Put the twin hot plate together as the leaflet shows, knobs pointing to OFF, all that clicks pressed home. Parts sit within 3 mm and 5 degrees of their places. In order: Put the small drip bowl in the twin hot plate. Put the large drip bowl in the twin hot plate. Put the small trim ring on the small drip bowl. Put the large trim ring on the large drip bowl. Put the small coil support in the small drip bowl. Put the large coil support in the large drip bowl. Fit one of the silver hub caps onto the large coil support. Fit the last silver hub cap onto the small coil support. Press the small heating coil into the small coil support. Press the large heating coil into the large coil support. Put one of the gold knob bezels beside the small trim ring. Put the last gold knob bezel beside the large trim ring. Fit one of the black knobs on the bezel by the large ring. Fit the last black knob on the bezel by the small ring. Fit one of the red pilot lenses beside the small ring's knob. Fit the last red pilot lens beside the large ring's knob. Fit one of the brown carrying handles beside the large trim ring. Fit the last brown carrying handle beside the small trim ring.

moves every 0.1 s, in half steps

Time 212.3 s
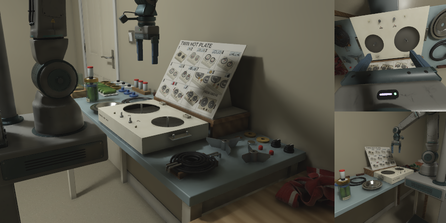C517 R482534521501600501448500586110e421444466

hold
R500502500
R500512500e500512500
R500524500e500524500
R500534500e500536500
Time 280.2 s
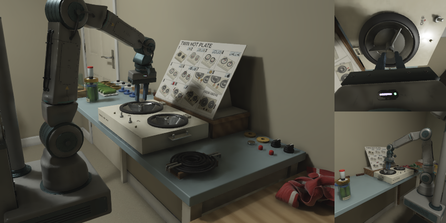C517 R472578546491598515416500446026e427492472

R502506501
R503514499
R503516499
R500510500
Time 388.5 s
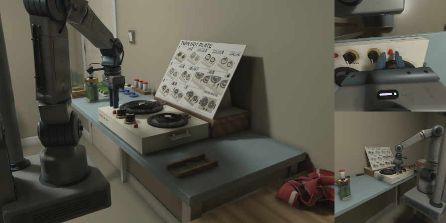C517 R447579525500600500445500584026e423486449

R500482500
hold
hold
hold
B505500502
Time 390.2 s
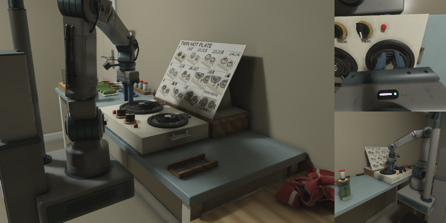C517 R460578539500600500441500580026e441486460

R505486540498482503540
R507486564495470504540
R511490582492460507540
R512496596491448508528
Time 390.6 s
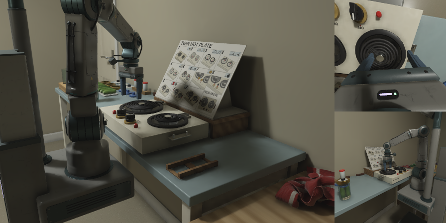C517 R462575551497600496425500567106e438485476

R513500604489438507500
R515500600487432507500
R518500598485428506500
R519500596484426505500
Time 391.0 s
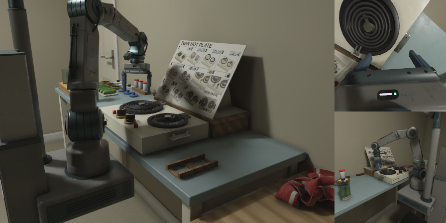C517 R465575572497599484403501524109e432491505

R519500593485424503500
R520500590484424500500
R523500589484424496500e497556590
R525500590485424494500e498558581
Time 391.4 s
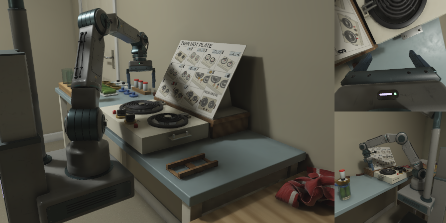C517 R470575592509596473405500468109e433502528

R525498590486422492500e501556572
R528498589487424490500e502554561
R527498591488424489500e502552554
R529500595492424486500e501550547
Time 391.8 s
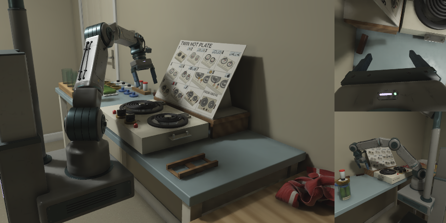C517 R476574611531591474437499422109e434514542

R530498597494424485500e501546539
R530498602495422484500
R529498606498422483500
R530504609500426484500
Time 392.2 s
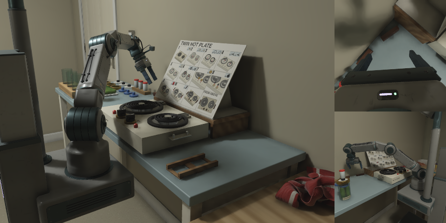C517 R482574633551586494489500401109e435524550

R528510610502428485500
R526528609504432484500
R521544601508436486500
R516560578508446491500
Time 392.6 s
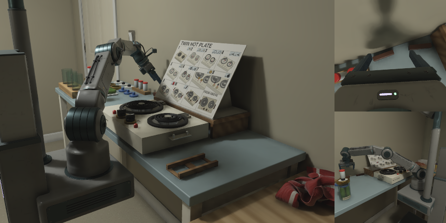C517 R488580655556580522537499407109e439533556

R510566552507458492500
R503558527505474496500
R499544511504486498500
R499522502
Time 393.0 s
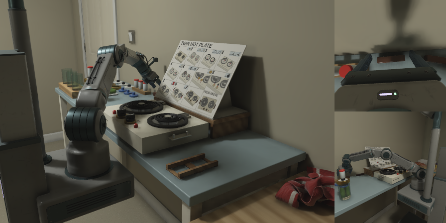C517 R489592662553577536556499417109e440534556

hold
hold
R500500500
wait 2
R497512498
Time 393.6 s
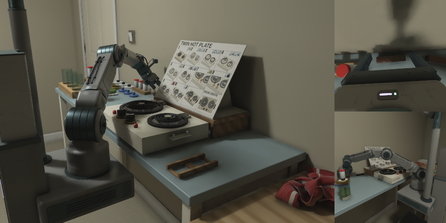C517 R489593662553576536556500417109e440534556

R495524497
R495528497
R497522498499498502500
R498516499
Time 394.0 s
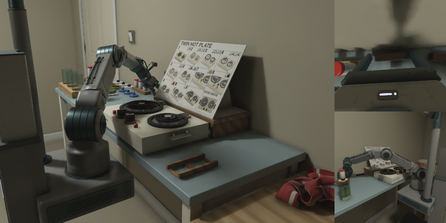C517 R488598662553577536557500418109e439535557

R501512498500500500500
hold
hold
hold
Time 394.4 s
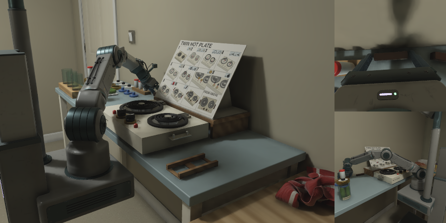C517 R488599662553577536557500418109e439535557

R500500500500500500460
R500500500500500500460
R500500500500500500460
R500498500500500500490
R500498500500500500490
R500500500500500500490
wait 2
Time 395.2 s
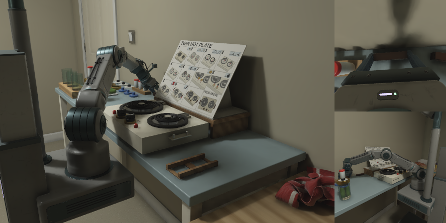C517 R488599662553577536557500418095e439535557

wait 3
R501486498
R501470498500502500500
R499450490502506501500
R496440479500514500500
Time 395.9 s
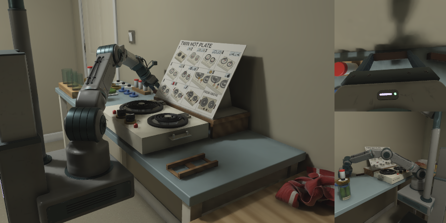C517 R488594661553577536555500417095e439533556

R486436451500526500500
R476442424500538500500e451448468
R468456402498546499500
R465474391498554499500
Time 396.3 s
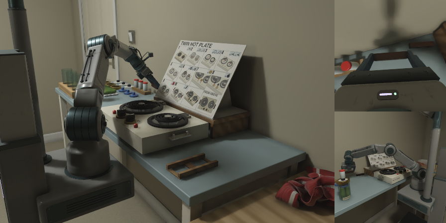C517 R483582647560577522533501406095e431523549

R466490386498558499500
R464496385498560499500
R463498387498562499500
R463500387498564499500
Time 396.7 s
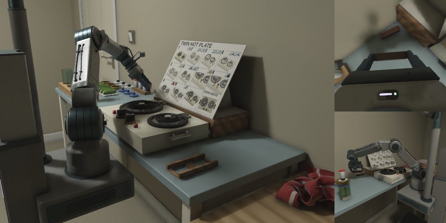C517 R475581623564577495491501400095e422516543

R460500388498564499500
R458500387498564499500e477482476
R458500387498562499500e479480472
R457500389499558502500e485474466
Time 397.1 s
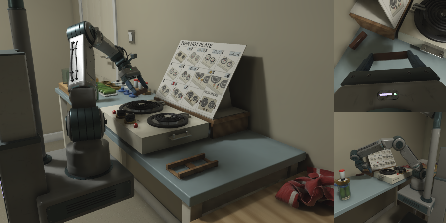C517 R466581600555577467448501415095e417511537

R456500388499554502500
R457500389498550499500
R460502399498542499500
R465504416500532500500
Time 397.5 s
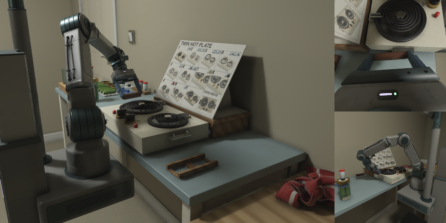C517 R457581577540577450422500438095e415504527

R474508440499520502500
R484510459499510502500
R493508480
hold
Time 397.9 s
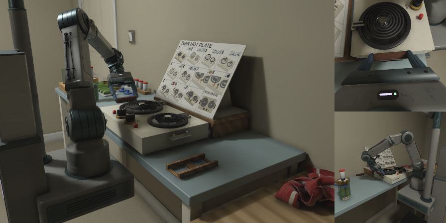C517 R453583568534577446416500446095e416500522

hold
hold
R500500500
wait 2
R498506499498500499500
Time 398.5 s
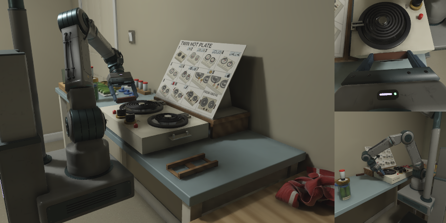C517 R453583568534577446416500446095e416500522

R496510500
R497510501
R500506500
R501508498
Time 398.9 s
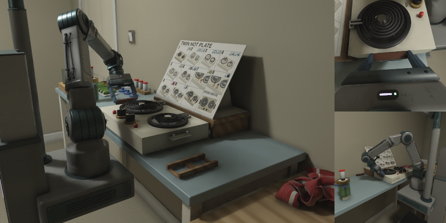C517 R453585568535576446416500446095e415501523

R500510500
R500508500
hold
hold
hold
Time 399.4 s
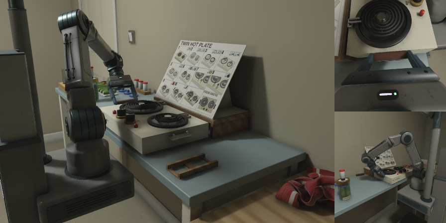C517 R453586568535576446416500446095e415502524

R500506500
R501512498
R501512498
R500510500
